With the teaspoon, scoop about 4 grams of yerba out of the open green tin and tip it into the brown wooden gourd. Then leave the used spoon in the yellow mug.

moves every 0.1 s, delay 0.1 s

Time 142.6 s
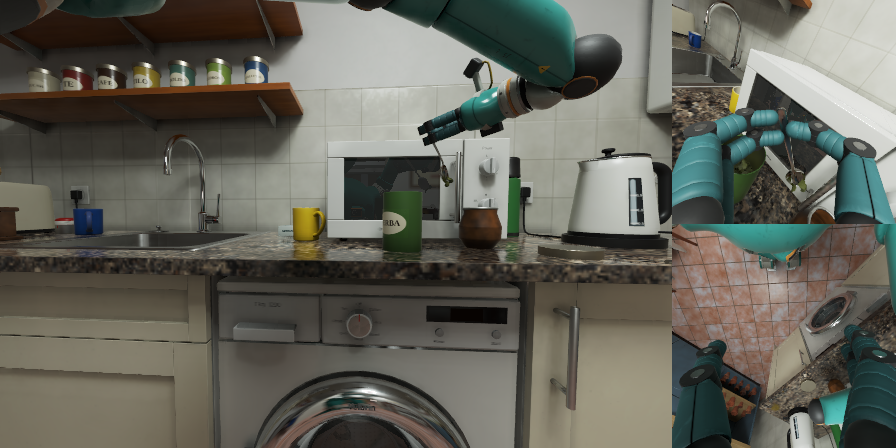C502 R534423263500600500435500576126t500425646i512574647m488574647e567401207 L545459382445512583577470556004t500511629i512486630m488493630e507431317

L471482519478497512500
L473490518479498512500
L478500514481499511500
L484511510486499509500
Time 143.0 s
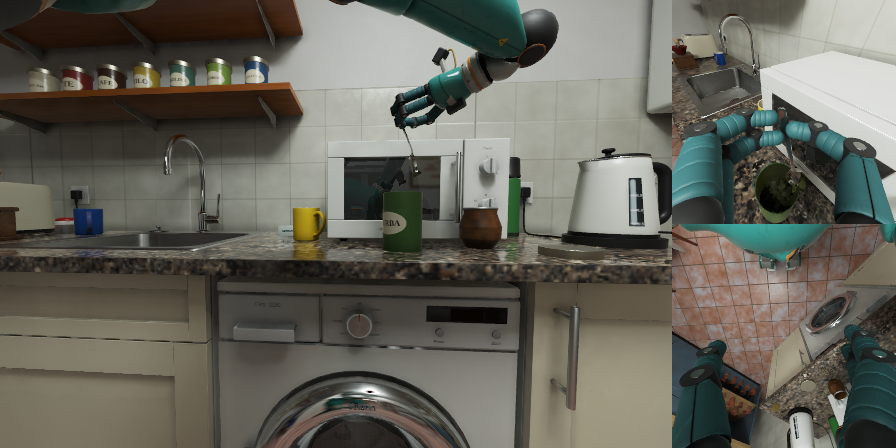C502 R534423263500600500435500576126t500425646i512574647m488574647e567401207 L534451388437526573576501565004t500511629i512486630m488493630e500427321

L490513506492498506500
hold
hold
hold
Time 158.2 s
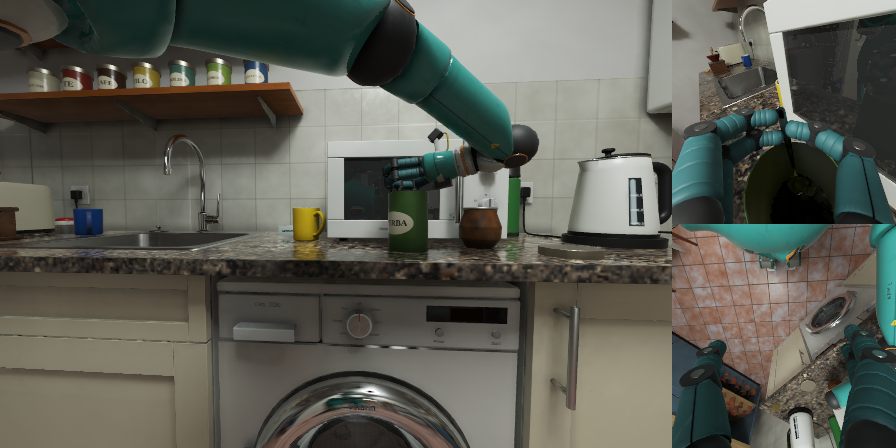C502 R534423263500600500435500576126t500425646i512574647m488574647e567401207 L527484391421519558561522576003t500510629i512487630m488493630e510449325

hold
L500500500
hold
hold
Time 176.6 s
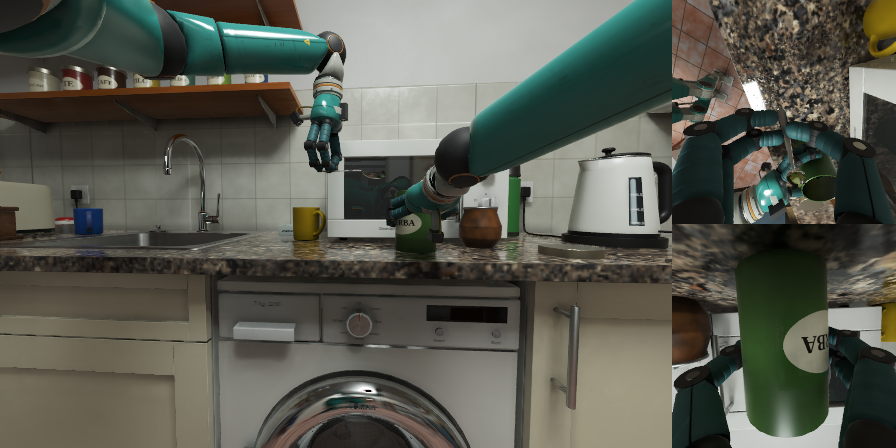C502 R540503382503534594400500503073t500454645i512546647m488544647e557467257 L494480377498600501538499593004t500510629i512486630m488493630e433440338

Rt500507500i500491499m500492499
Rm500491499
Rt500520498i500482498m500483498
Rt500533494i500473496m500474496
R500500500t500537492i500471496m500471495
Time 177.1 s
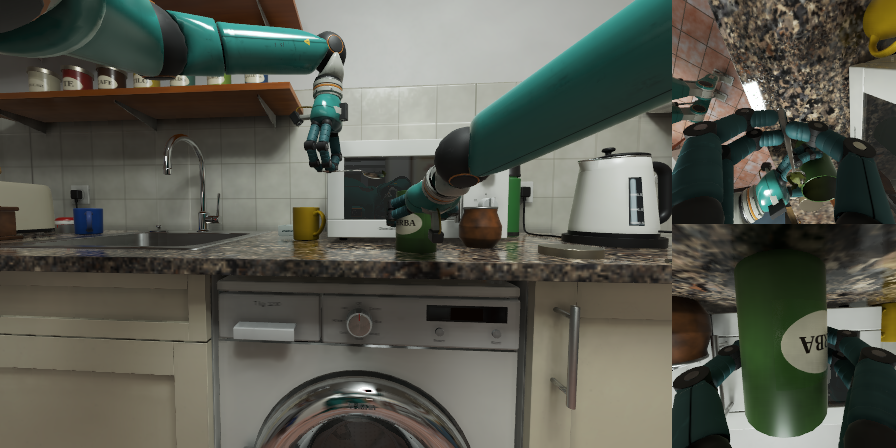C502 R540503382503534594400500503075t500453645i512546646m488544646e557467257 L494480377498600501538499593004t500510629i512486630m488493630e433440338

Rt500537491i500469495m500469494
Ri500468495
Rt500536492
Rt500535492
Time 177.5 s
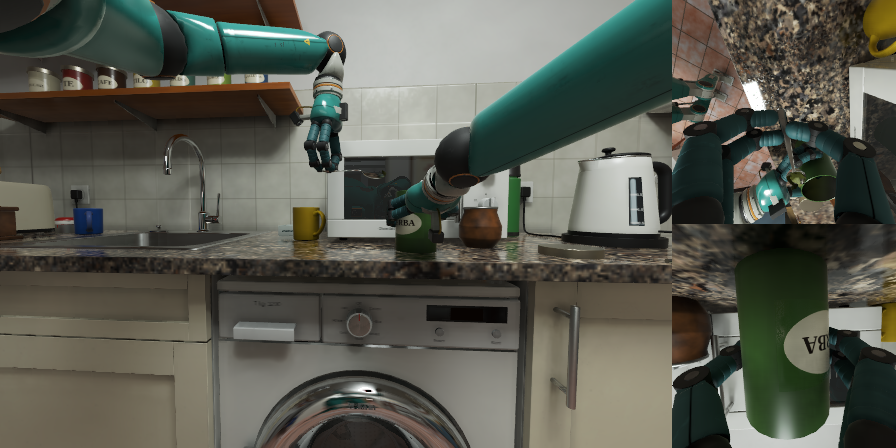C502 R540503382503534594400500503072t500455645i512546646m488544646e557467257 L494480377498600501538499593004t500510629i512486630m488493630e433440338

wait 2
R500496500
R501491499
R502487498500501497500
R503487496500501493500
R503488496500502489500
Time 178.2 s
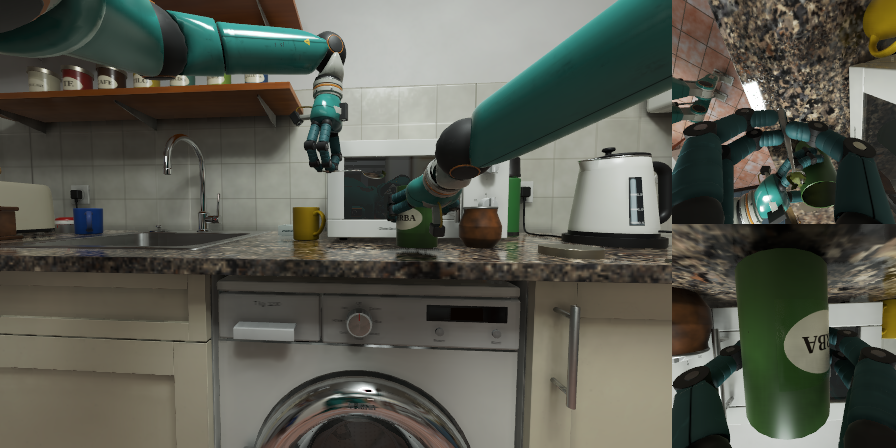C502 R540500382504534594400502504072t500455645i512546646m488544646e558464257 L494480377498600501538499593004t500510629i512486630m488493630e433440338

R503490496499503486500
R502493496499502484500
R503494495499502484500
R503494495500503484500
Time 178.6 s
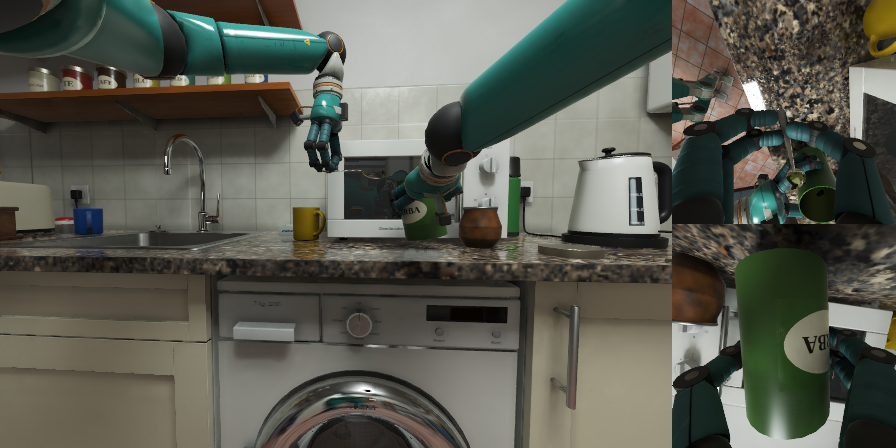C502 R542496380514533593403522507072t500455645i512546646m488544646e557459256 L494480377498600501538499593004t500510629i512486630m488493630e433440338

R503495495500503484500
R503496496499503484500e489491501
R503496496499503485500e489492501
R502496496499502485500e492495501
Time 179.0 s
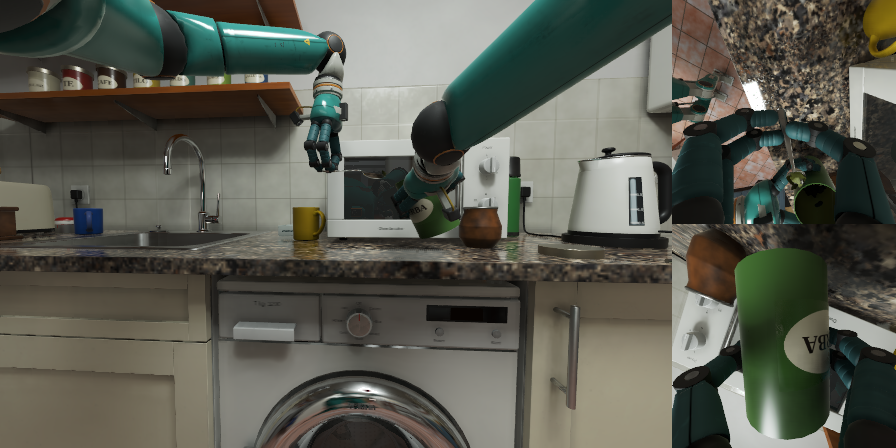C502 R544494378525529592411545510072t500455645i512546646m488544646e553455256 L494480377498600501538499593004t500510629i512486630m488493630e433440338

R503497495499502484500e491495502
R503498495500503484500
R503496496500503484500
R503498496499503484500
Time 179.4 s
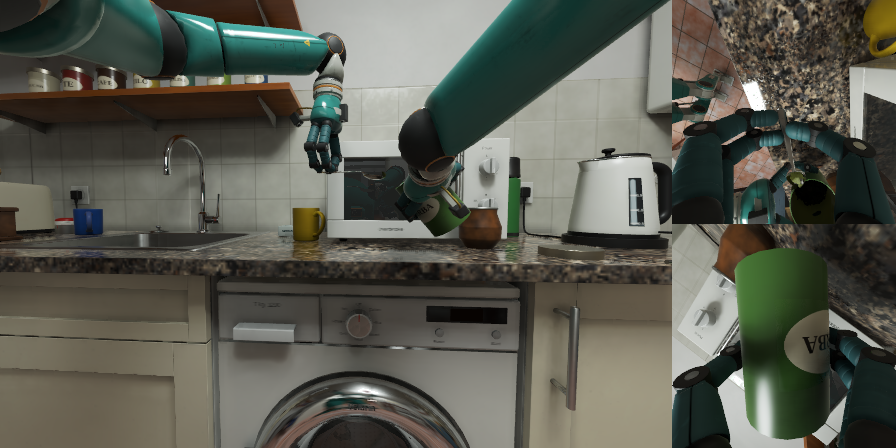C502 R545492376535522591425565513072t500455645i512546646m488544646e549453257 L494481376498600501538500593004t500510629i512486630m488493630e432440338

R504497495499503484500
R503498495500502485500
R503498495500502485500
R504497495499503484500t500536491i500467494
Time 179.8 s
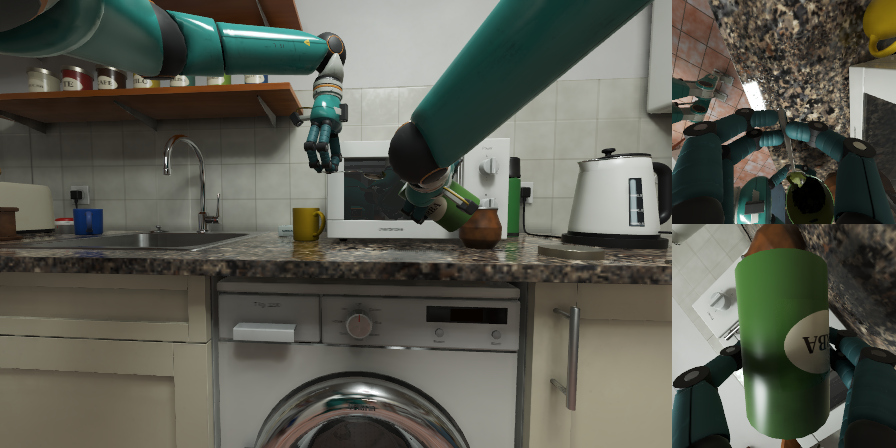C502 R547491374542513590443581515072t500455645i512546646m488544646e546453257 L494481376498600501538499593004t500510629i512486630m488493630e433440338

R504497495499503484500
R503498495500503484500
R504498495500503485500
R504498496499502487500e500505502
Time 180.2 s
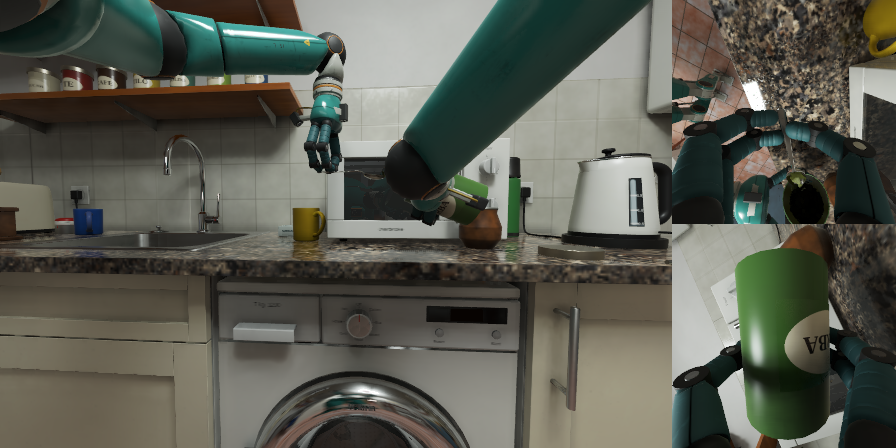C502 R549490372548502588466593516072t500456645i512546646m488544646e543454258 L494481376498600501538499593004t500510629i512486630m488493630e432440338

R504498496499502489500
R504499496500501492500
R501498498500500494500
R501499499500501497500
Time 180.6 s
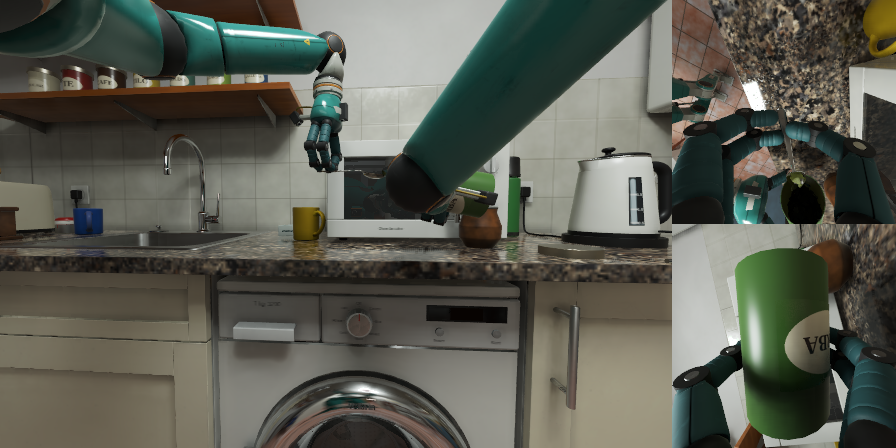C503 R550489370550495587482597516072t500456645i512546646m488544646e543454258 L494480376498600501538499593004t500510629i512486630m488493630e433440338

hold
hold
hold
hold
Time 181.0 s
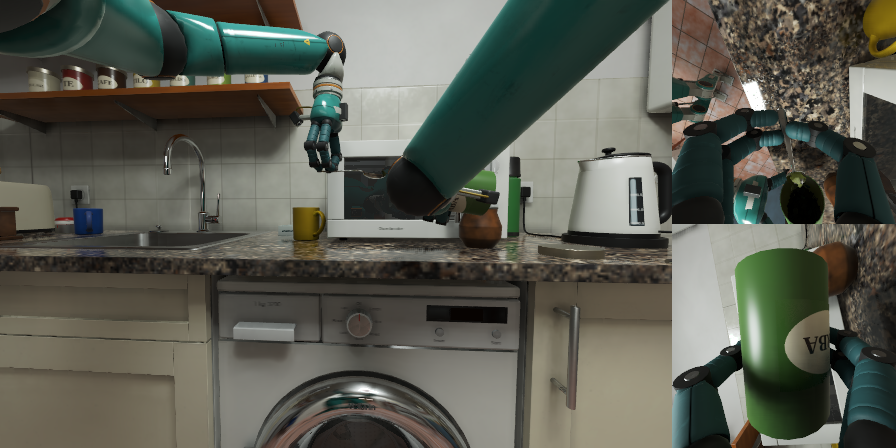C502 R551488370550493586485598516072t500456645i512546646m488544646e542454258 L494480377498600501538499593004t500510629i512486630m488493630e433440338

L508503499500500502500
L516506498501500503500
L524509496501500504500
L529511495501500504500
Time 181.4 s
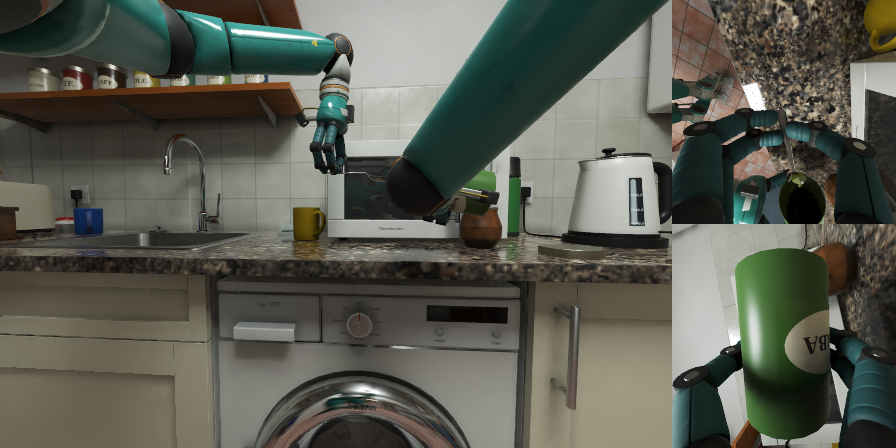C502 R551488370550493586485598516072t500456645i512546646m488544646e542454258 L497482376496600502538500593004t500510629i512486630m488493630e436439339

L531512495501500503500e530492503
L530511496500500502500
L529509496500500501500
L527508496
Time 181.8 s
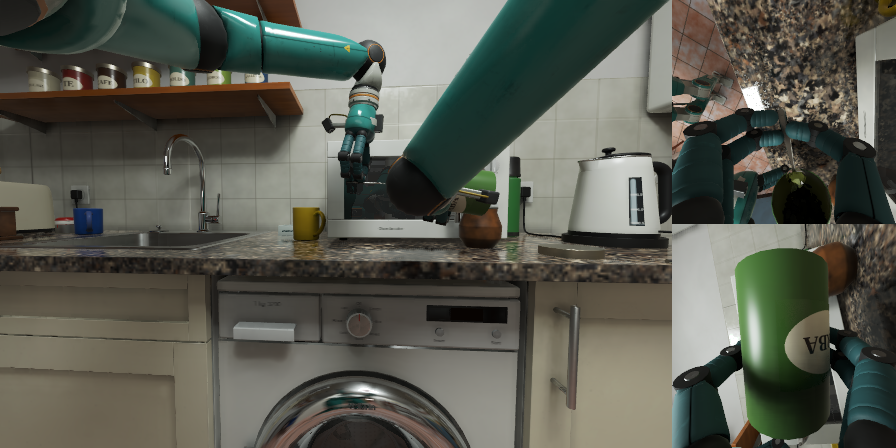C502 R551488370550493586485598516072t500456645i512546646m488544646e542454258 L510487374490600503538501593004t500510629i512486630m488493630e448437340

L523506496
L519505496
L517505497500500499500
L515504498500500498500
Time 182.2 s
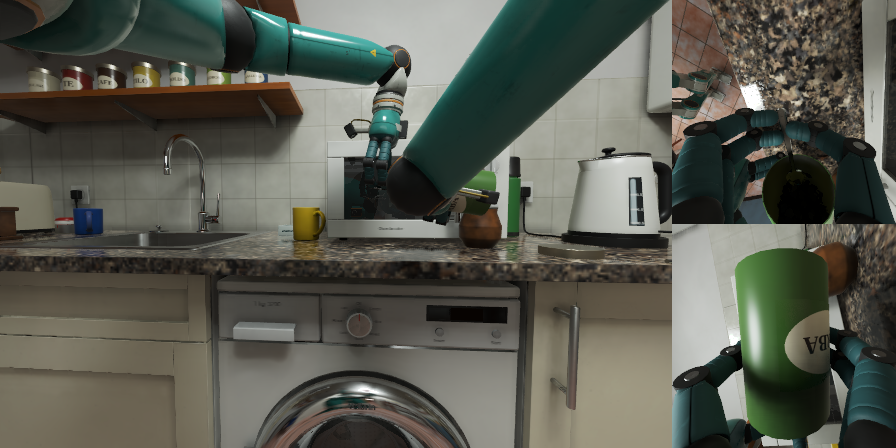C502 R551488370550493586485598516072t500456645i512546646m488544646e542454258 L521490372490599503538501593004t500510629i512486630m488493630e458436341

L514504498500500498500
L512504498500500497500
L509505498499500495500
L506505499499500493500
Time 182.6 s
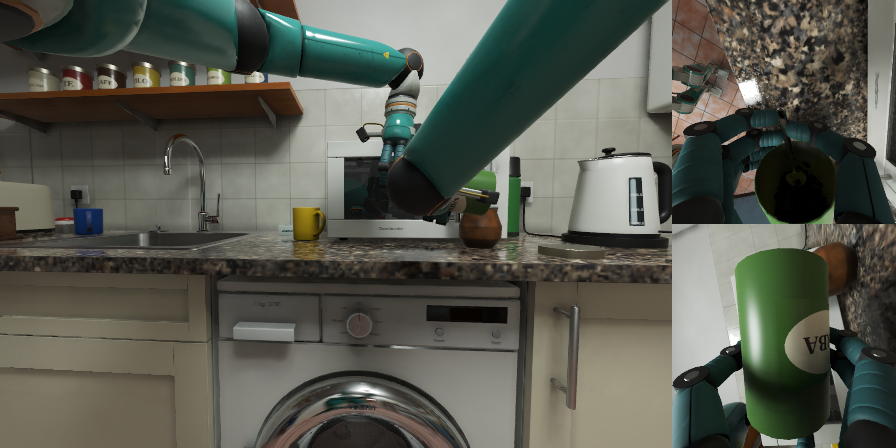C502 R551488370550493586485598516072t500456645i512546646m488544646e542454258 L527492371493600502538500593004t500510629i512486630m488493630e462437341

L503506500499500490500
L502506500498500487500
L500505500498500485500
L499505500498500486500
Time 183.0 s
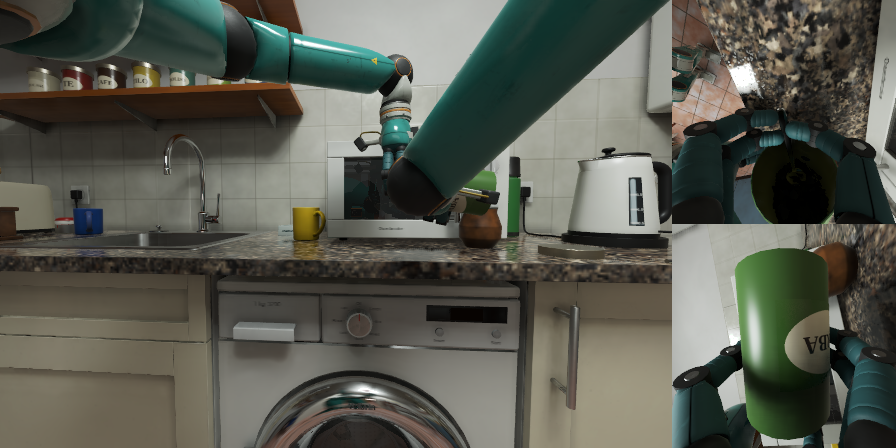C502 R551488370550493586485598516072t500456645i512546646m488544646e542454258 L529494371507600500537497593004t500510629i512486630m488493630e456439342

L499504500498500487500
L498502501498500488500
L493501502498500491500
L489499502499501493500
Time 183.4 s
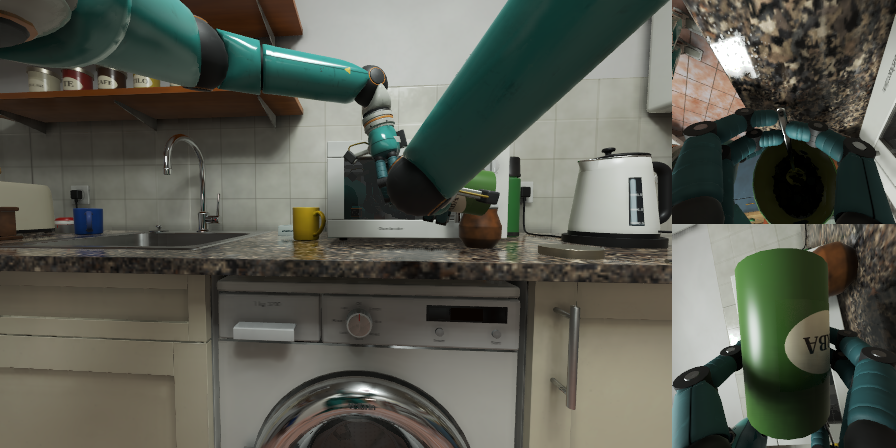C502 R551488370550493586485598516072t500456645i512546646m488544646e542454258 L530496371525597498536493593004t500510629i512486630m488493630e445443342

L484498502499501496500
L480498503
L478497503
L477496503500500501500
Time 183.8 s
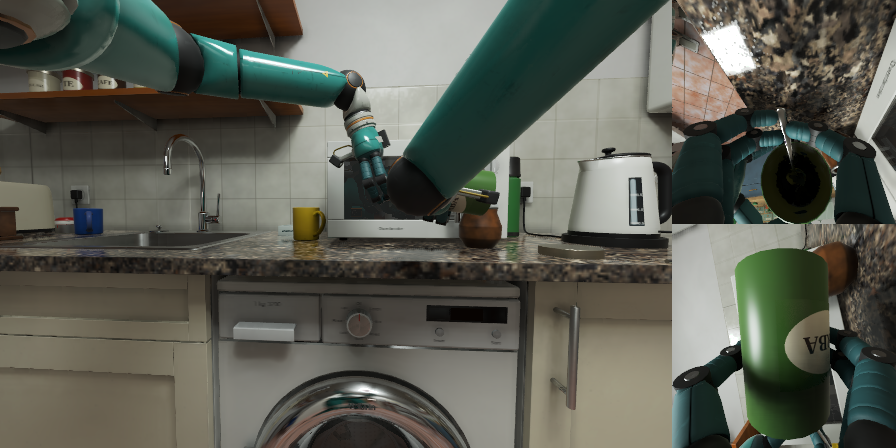C502 R551488370550493586485598516072t500456645i512546646m488544646e542454258 L523495372533594496537492593004t500510629i512486630m488493630e436445341

L476496504
L477496504500500501500
L478496503
L480497503
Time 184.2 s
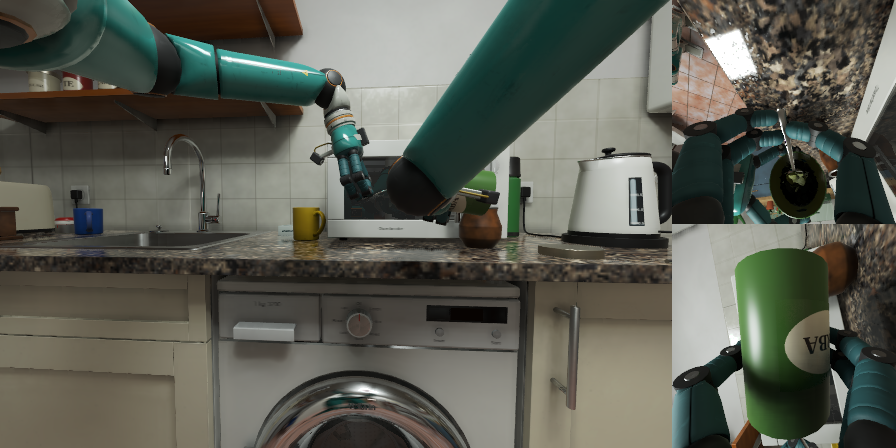C502 R551488370550493586485598516072t500456645i512546646m488544646e542454258 L513494374532595496537492593004t500510629i512486630m488493630e429446339

L485498502
L490498501
hold
hold
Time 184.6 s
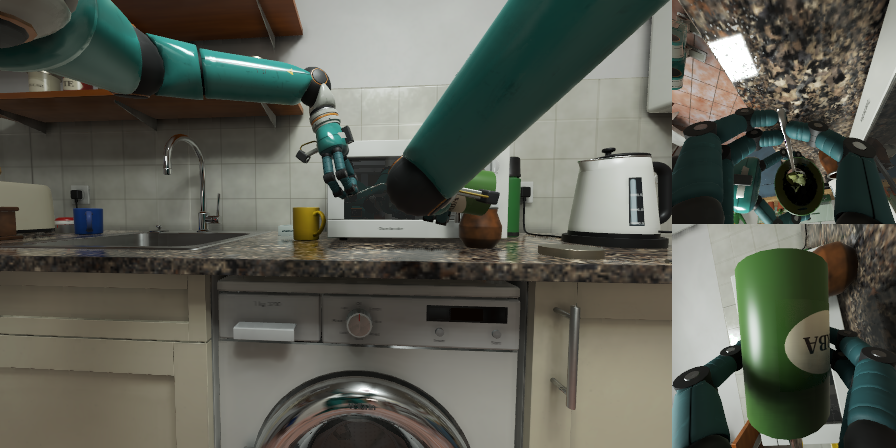C502 R551488370550493586485598516072t500456645i512546646m488544646e542454258 L506493375532595496537492593004t500510629i512486630m488493630e424447338

L500500500
hold
hold
R500499499500500498500 L501500500501500502500
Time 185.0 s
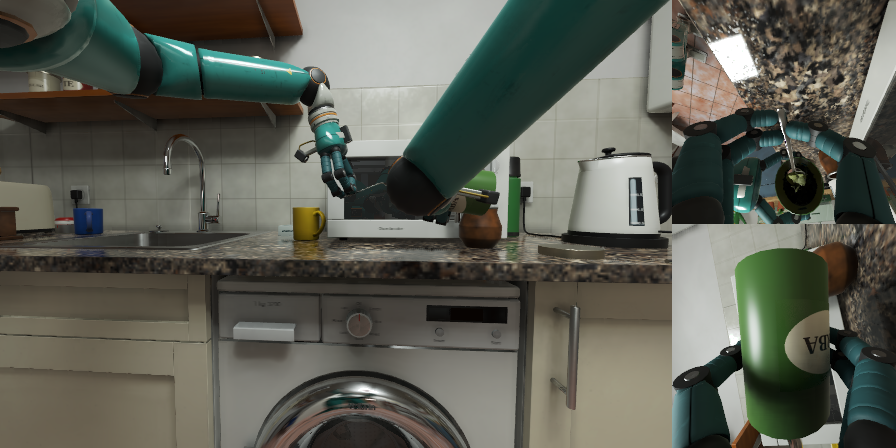C502 R551488370550493586485598516072t500456645i512546646m488544646e542454258 L505493375532595496537492593004t500510629i512486630m488493630e424447337

R500498499499500496500 L503500500501500503500t500497499i500502499
R501497500499500494500 L505500499501500505500
R501496500499500492500e501501500 L507501499501499506500
R500496500499500491500e504502500 L510501498501500507500e518491504
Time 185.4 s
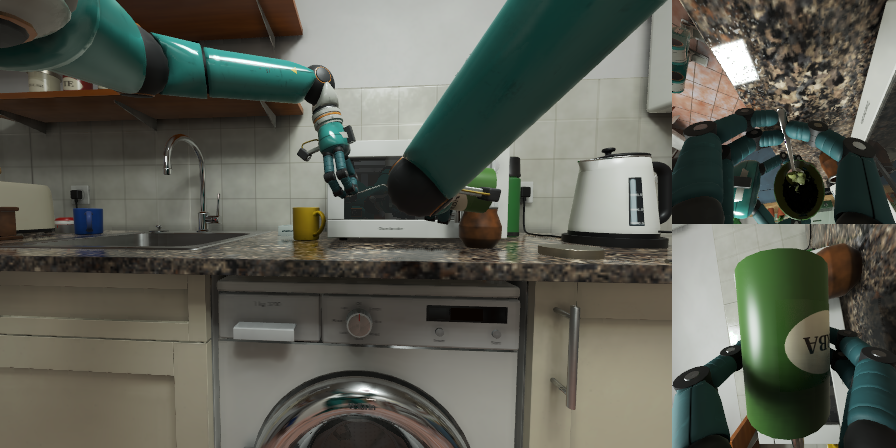C502 R551488370550491586490598515072t500456645i512546646m488544646e542454258 L506493375527596497537493593003t500510629i512487630m488493630e426447338

R501496500499500492500e503502500 L513501498501500508500
R500496500499500494500e501500500 L516500497501500508500
R500497500499500496500 L518501497501500508500
L520500497502500507500
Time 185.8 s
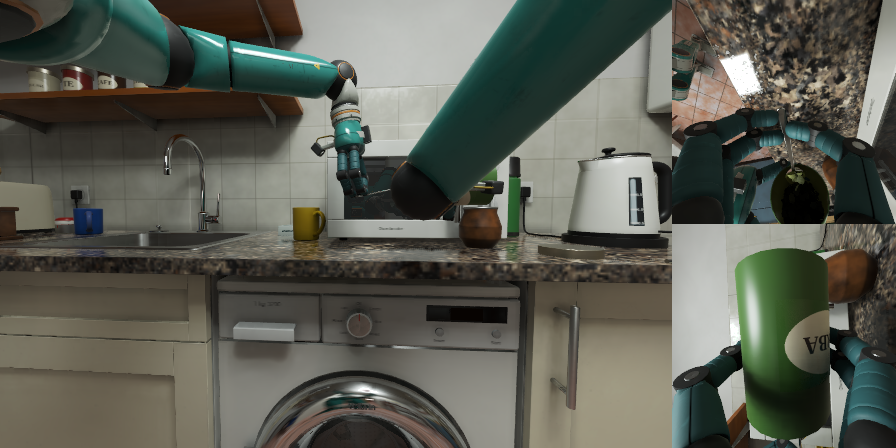C502 R551486370549487586501599514072t500456645i512546646m488544646e543455258 L511493374518598498537495593003t500510630i512487630m488493631e436443340

R500499500500500499500 L521499496501500506500
L520499496
L519500497500500501500
L517500497
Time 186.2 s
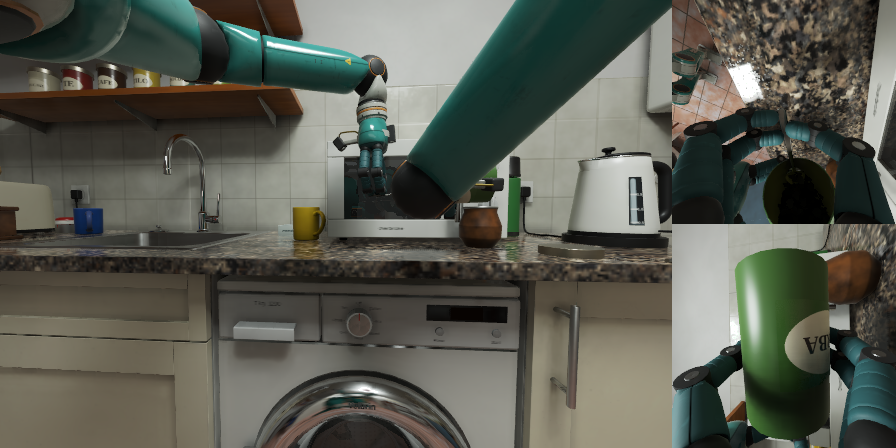C502 R551485370548486586504599513072t500456645i512546646m488544646e543454258 L520493372508600500538498593003t500510630i512487630m488493631e448440342

L516500497
L514501498500500499500
L512502499500500497500
L510504499500500494500
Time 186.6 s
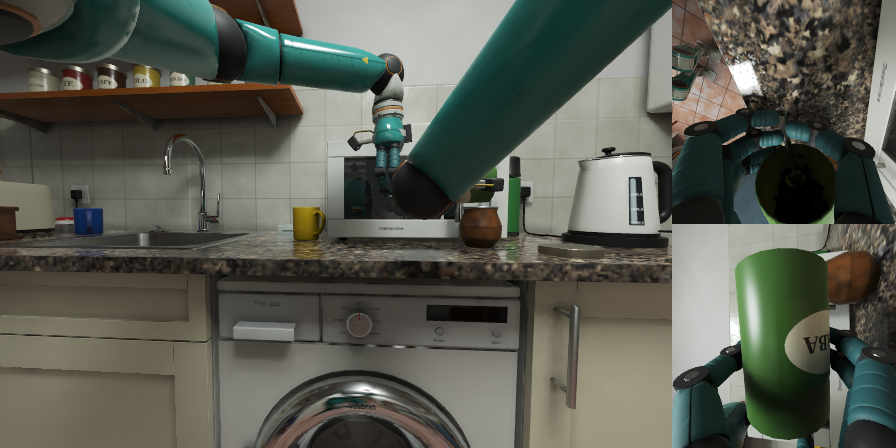C502 R551485370548486586504599513072t500456645i512546646m488544646e543455258 L527493371507600500538498593003t500510630i512487630m488493631e454440342

L507505499499500492500t500497497i500499500
L504504499498500490500
L502504499498500488500
L501504500498500487500
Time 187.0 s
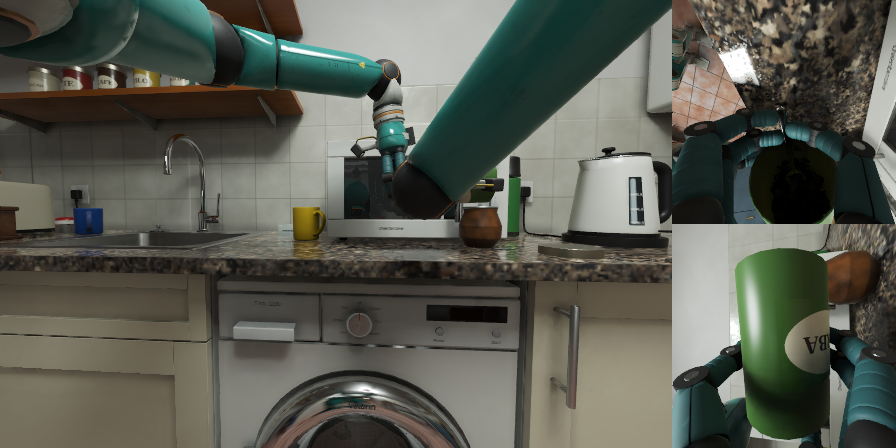C502 R551485370548486586504599513072t500456645i512546646m488544646e543454258 L531495371519598498537495593003t500510629i512487630m488493631e451441343

L500503500498500488500
L499499500499500491500
L497496501499500494500
L495495501499500497500
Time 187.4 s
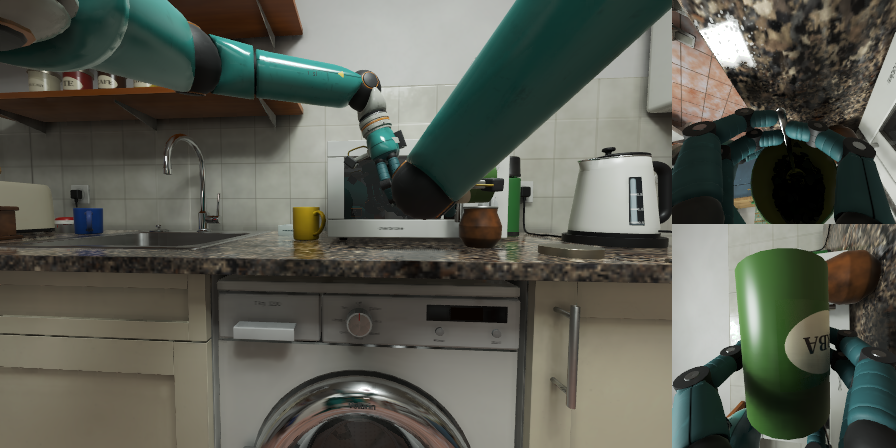C503 R551485370548486586504599513072t500456645i512546646m488544646e543454258 L532496371535594496536491593003t500510629i512486630m488493631e443444343

R500501500500500501500 L492496501500500498500
R500501500500500503500 L489496501
R500502500501500504500 L486497502500500501500
R500502500501500505500 L483497503500500502500
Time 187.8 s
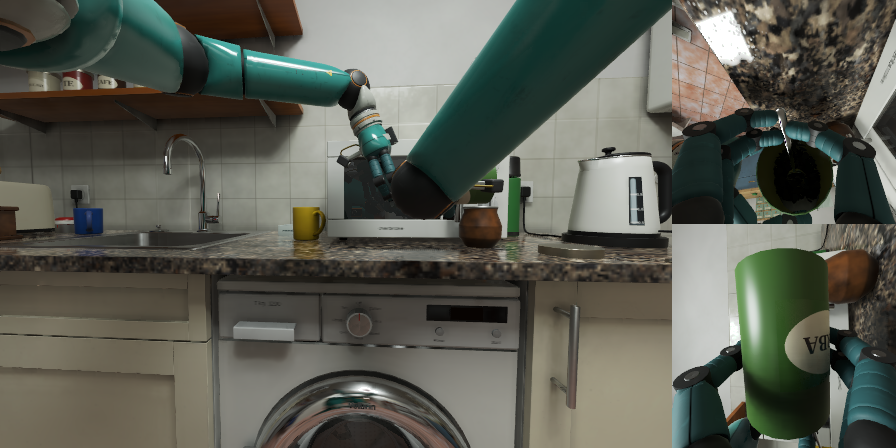C502 R551486370549487586502599514072t500456645i512546646m488544646e543455258 L528494371539592495536490593003t500510629i512486630m488493631e438445342

R500503500501500506500 L481498503500500502500
R500503500501500506500 L479499503500500503500
R499503500501500506500 L478499503500500503500
R500502500501500506500 L478500503
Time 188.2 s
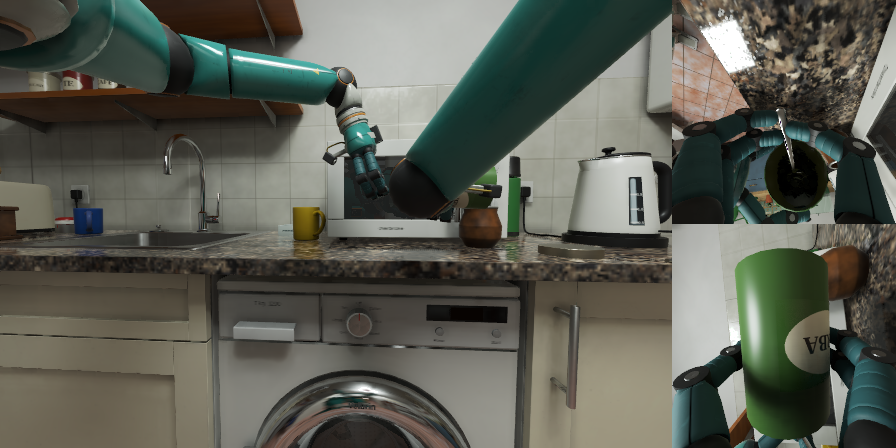C502 R551487370550490586493599515072t500456645i512546646m488544646e544455258 L520493372535593495536491593003t500510629i512486630m488493631e433446341

R500502500501500504500 L478501504500500501500
R500502500500500503500 L479502503
R500501500500500502500 L481501503
L485500503
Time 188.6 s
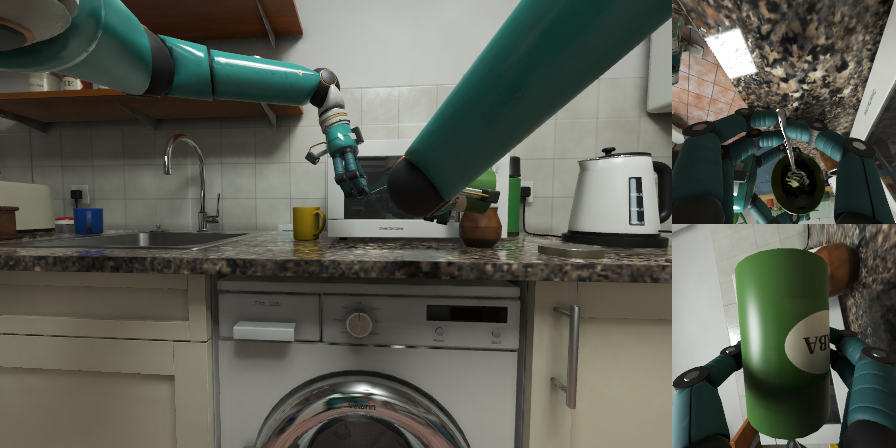C502 R551488370550493586486598516072t500456645i512546646m488544646e545456258 L510493374534594495536492593003t500510629i512486630m488493631e427447339

L490500501
L495501500
hold
hold
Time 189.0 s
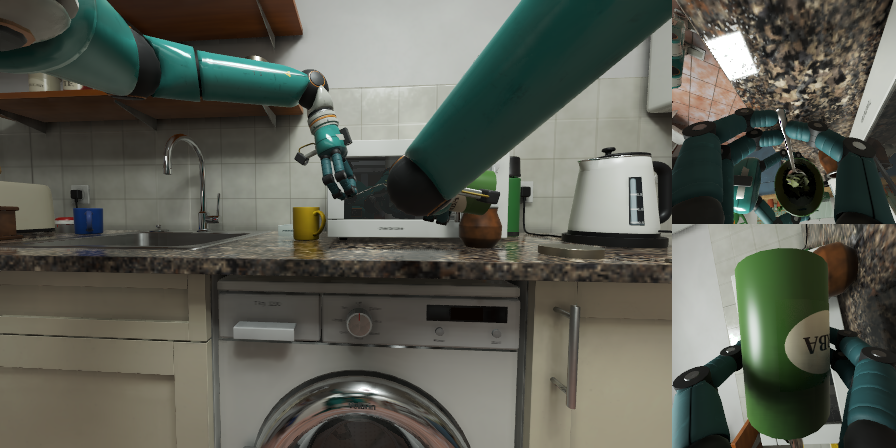C502 R551488370550493586486598516072t500456645i512546646m488544646e545456258 L506494375534594495536492593003t500510629i512486630m488493631e423448337

hold
hold
R500499500500500498500 L502500500501500502500
R500497500499500496500 L504500500501500504500
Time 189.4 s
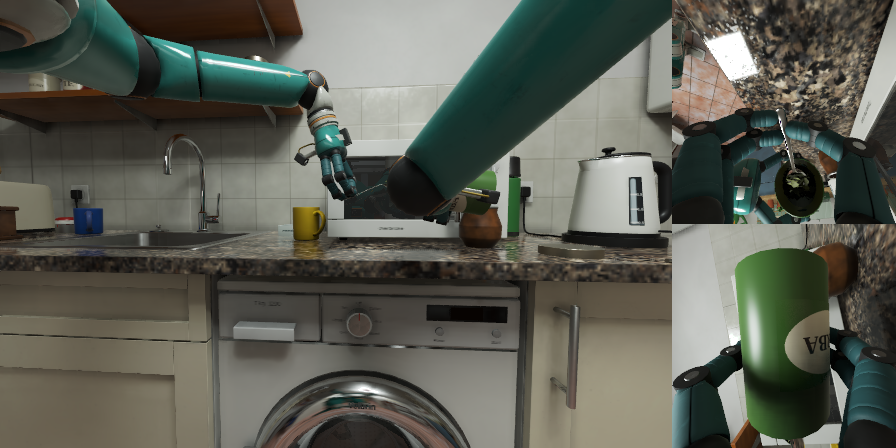C502 R551488370550493586486598516072t500456645i512546646m488544646e545456258 L506494375533594495536492593003t500510629i512486630m488493631e423448337

R500496500499500493500 L507500499501500505500
R501495499498500491500 L509501498501500506500
R501495499498500489500 L512501498501500506500
R500493500498500488500 L516501497501500505500e520492505
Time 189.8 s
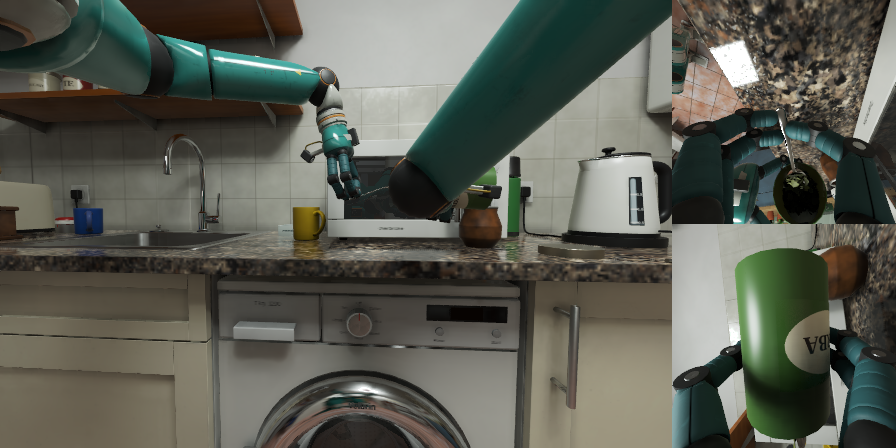C502 R551487370549490586495599515072t500456645i512546646m488544646e544455258 L508494374526596497537493593003t500510629i512486630m488493631e428447339

R499494501498500489500e502501500 L519502497501500504500e521490504
R500495500499500491500e505503500 L521501497501500504500e522493504
R501498499499500495500 L521500496
R500498500500500497500 L520499497500500502500i500500501
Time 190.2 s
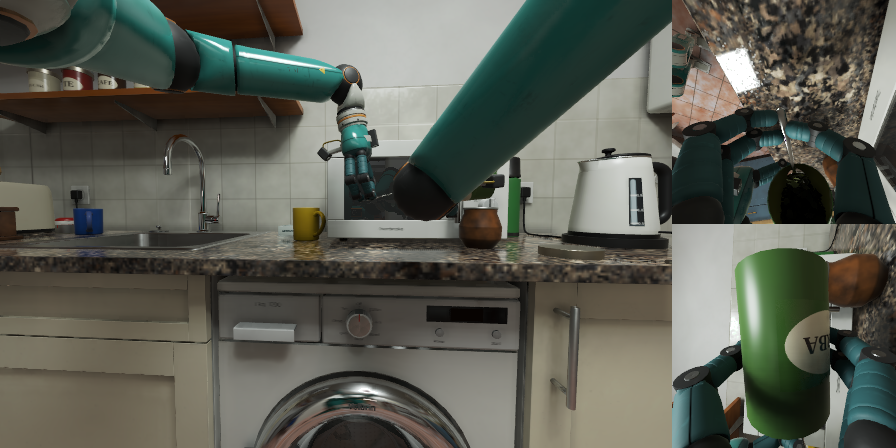C502 R551484370547484587511599512072t500456645i512546646m488544646e545456258 L516495373519598498537494593003t500510629i512486630m488493631e438444341

R499498500500500498500 L519497497
L518498497
R500500500 L517499497
L516500497500500498500
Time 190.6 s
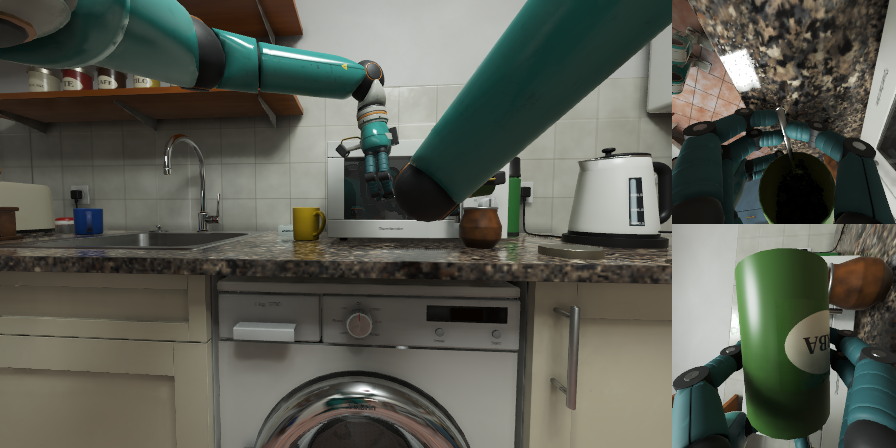C502 R551484370547483587514598512072t500456645i512546646m488544646e544455258 L523494372517598498538495593004t500510629i512486630m488493631e446442342

L513501498500500496500
R500500500 L510502498499500495500
L507503499499500493500
L505503500499500491500
